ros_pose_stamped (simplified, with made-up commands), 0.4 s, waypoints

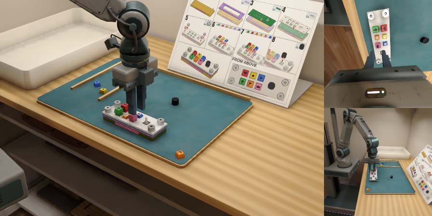R 428 -255 863, -1 0 -100, 99 12 -1, 21. Camera -167 -991 1428, 58 63 -52, 73 -68 0
pose: {position: {x: 0.4279, y: -0.2549, z: 0.8629}, orientation: {x: -0.664, y: -0.748, z: 0.001, w: 0.002}}
gripper: {position: 0.0211}

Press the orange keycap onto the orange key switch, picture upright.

pose: {position: {x: 0.4334, y: -0.3819, z: 0.8564}, orientation: {x: -0.798, y: -0.603, z: 0.000, w: 0.004}}
